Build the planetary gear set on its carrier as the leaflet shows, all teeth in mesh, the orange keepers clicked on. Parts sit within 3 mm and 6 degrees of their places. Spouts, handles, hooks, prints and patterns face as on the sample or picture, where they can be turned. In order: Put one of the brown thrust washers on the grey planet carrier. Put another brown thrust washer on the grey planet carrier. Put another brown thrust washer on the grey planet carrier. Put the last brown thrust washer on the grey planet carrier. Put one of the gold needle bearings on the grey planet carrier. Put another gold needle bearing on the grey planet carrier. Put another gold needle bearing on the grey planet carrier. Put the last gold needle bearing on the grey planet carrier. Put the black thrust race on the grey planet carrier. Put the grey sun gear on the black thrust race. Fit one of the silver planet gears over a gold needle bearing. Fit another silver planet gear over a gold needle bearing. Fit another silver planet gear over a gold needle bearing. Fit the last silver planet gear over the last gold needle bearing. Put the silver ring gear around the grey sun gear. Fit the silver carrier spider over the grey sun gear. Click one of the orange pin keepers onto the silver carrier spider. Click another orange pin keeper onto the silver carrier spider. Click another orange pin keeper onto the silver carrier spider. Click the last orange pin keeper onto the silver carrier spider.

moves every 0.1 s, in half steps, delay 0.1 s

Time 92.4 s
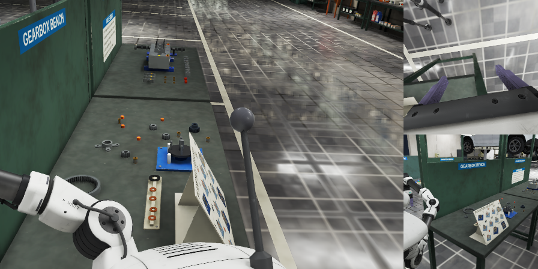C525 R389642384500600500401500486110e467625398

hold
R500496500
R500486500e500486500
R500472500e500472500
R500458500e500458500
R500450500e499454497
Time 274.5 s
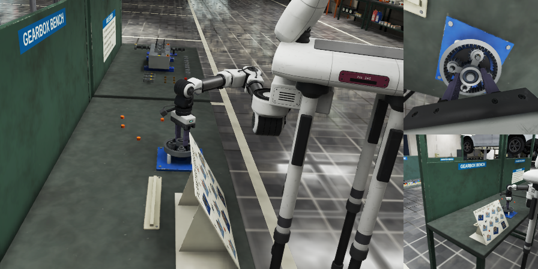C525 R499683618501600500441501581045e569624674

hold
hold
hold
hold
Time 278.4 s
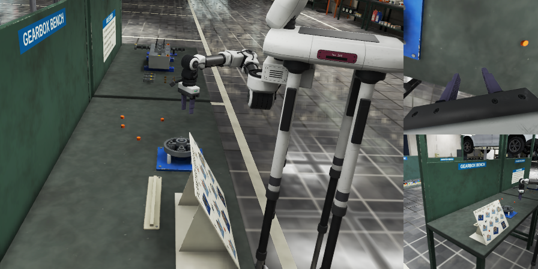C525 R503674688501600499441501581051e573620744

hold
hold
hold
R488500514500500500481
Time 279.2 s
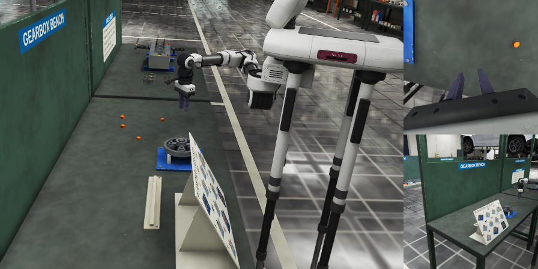C525 R496674695501600499445501584032e572621743

R429502582500530500500
R429506582501528502500
R431514581503528500500
R433530577503530500500
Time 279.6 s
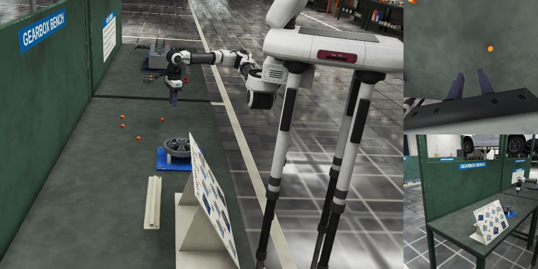C525 R482675711501600499463501593032e567621743

R440546570501528502500
R457558549501522502500
R477560527501514502500
R490548510
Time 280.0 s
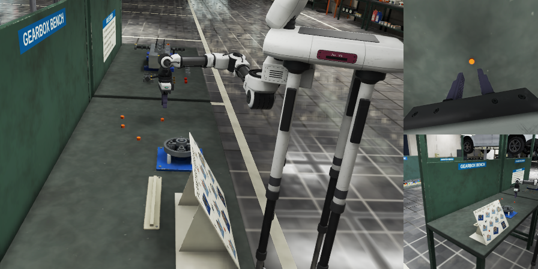C525 R472684723501600499479501598032e560625742

R497532502500502500500
R499518498
R500510500
R500504500
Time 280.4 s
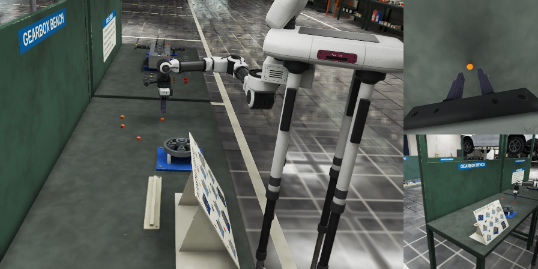C525 R471690724501600499481501598032e559629742

R500502500
hold
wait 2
R499514498
R500532497
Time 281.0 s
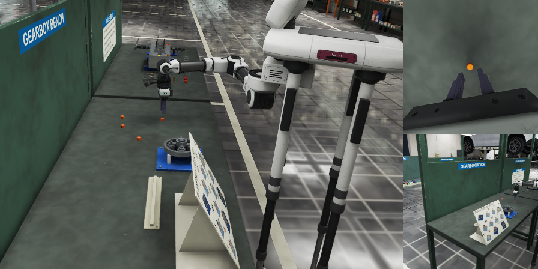C525 R471690724501600499481501598032e559629743

R500550497
R499554498501500502500
R499546498
R499532498
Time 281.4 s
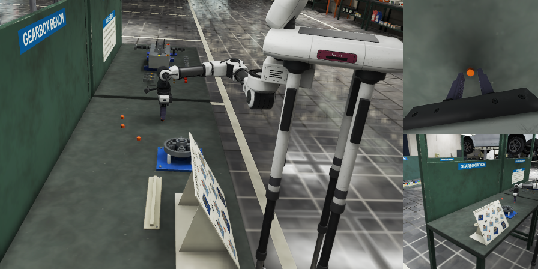C525 R471700723501600500481500598032e558633743

R500518500
R500510500
hold
R500510500500500500476
hold
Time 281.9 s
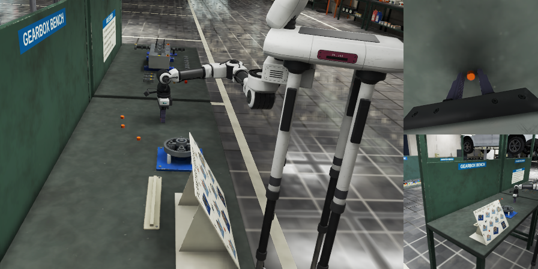C525 R471702723500600500481500598032e558635743

hold
hold
hold
hold
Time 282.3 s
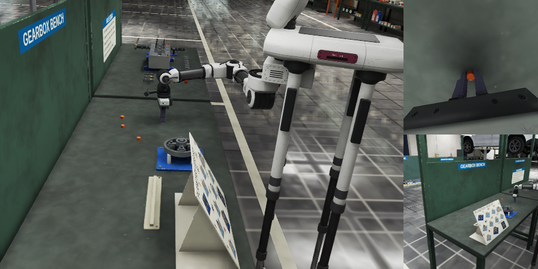C525 R471702722500600499481501598016e558635743

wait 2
R501488504
R500462503
R501424494
R503398478e499456496
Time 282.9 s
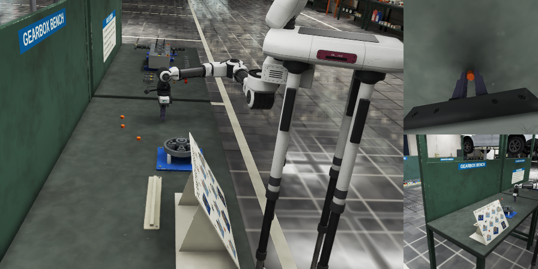C525 R471698723500600500481500598016e559633743

R509398451
R511414424
R515438402
R518458390
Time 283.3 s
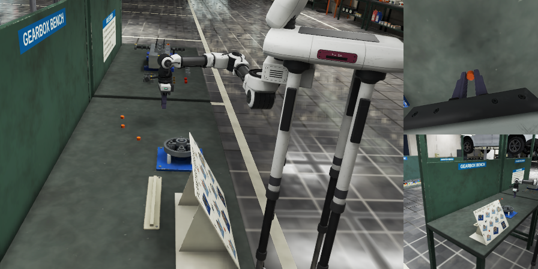C525 R473679712500600500481500598016e559624742

R519478384
R519490381
R519496379
R519500379
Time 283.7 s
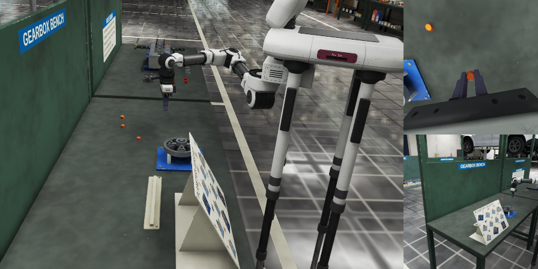C525 R477675689500600501481500598016e553619739

R519500379
R518500380
R518500380
R518500380
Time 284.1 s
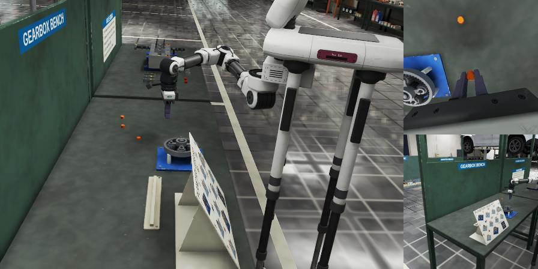C525 R480675665500600501481499598016e542615733

R519500379
R519500379
R521502380
R519500381
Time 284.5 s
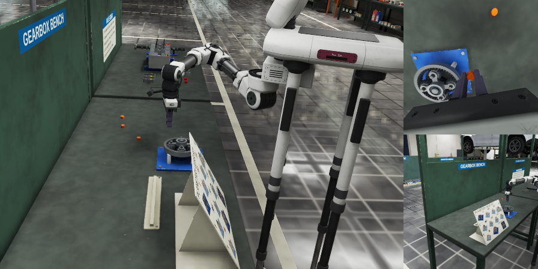C525 R484675641501600501481499598016e527612722

R518500390
R514502405
R511508434
R507512465
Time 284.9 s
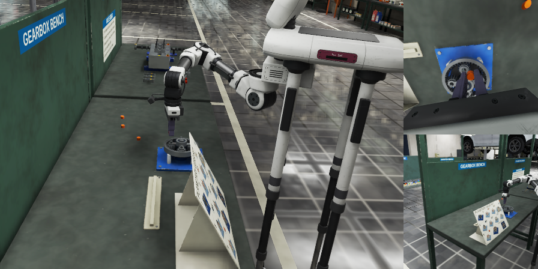C525 R488675620501600501481499598016e513609707

R503512488
R500510497
Re497512502
hold
